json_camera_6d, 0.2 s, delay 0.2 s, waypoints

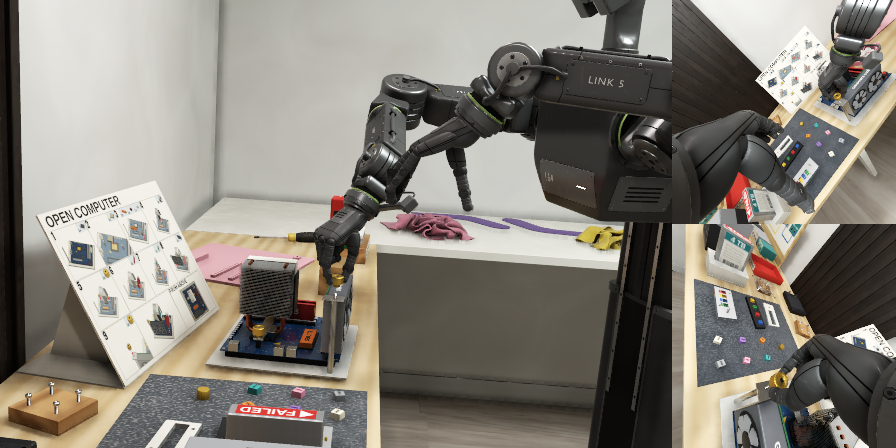R 1 89 1243, -7 98 20, -78 7 -62, 8, tips 13 25 104, 13 53 105, 6 38 53, -9 36 47, -18 35 43. L 128 -33 1012, -7 98 20, 95 12 -28, 81, tips 13 10 103, 18 -89 104, 3 -90 105, -11 -90 102, -24 -88 86. Base. Camera 513, 6 -98 -20
{"right": {"position": [0.001, 0.089, 1.243], "rotation": [0.619, 0.198, -0.760, -0.782, 0.074, -0.618], "gripper": 0.008, "thumb": [0.013, 0.025, 0.104], "index": [0.013, 0.053, 0.105], "middle": [0.006, 0.038, 0.053], "ring": [-0.009, 0.036, 0.047], "little": [-0.018, 0.035, 0.043]}, "left": {"position": [0.128, -0.033, 1.012], "rotation": [0.303, -0.174, 0.937, 0.951, 0.124, -0.284], "gripper": 0.081, "thumb": [0.013, 0.010, 0.103], "index": [0.018, -0.089, 0.104], "middle": [0.003, -0.090, 0.105], "ring": [-0.011, -0.090, 0.102], "little": [-0.024, -0.088, 0.086]}, "base": [0.000, 0.000, 0.000]}

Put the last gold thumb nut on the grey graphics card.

{"right": {"position": [0.001, 0.094, 1.244], "rotation": [0.616, 0.197, -0.763, -0.785, 0.069, -0.616], "gripper": 0.000, "thumb": [0.015, 0.040, 0.099], "index": [0.015, 0.039, 0.100], "middle": [0.005, 0.038, 0.053], "ring": [-0.008, 0.035, 0.048], "little": [-0.018, 0.035, 0.043]}, "left": {"position": [0.129, -0.033, 1.012], "rotation": [0.298, -0.172, 0.939, 0.952, 0.127, -0.279], "gripper": 0.081, "thumb": [0.013, 0.010, 0.103], "index": [0.018, -0.089, 0.104], "middle": [0.003, -0.090, 0.105], "ring": [-0.011, -0.090, 0.102], "little": [-0.024, -0.088, 0.086]}, "base": [0.000, 0.000, 0.000]}
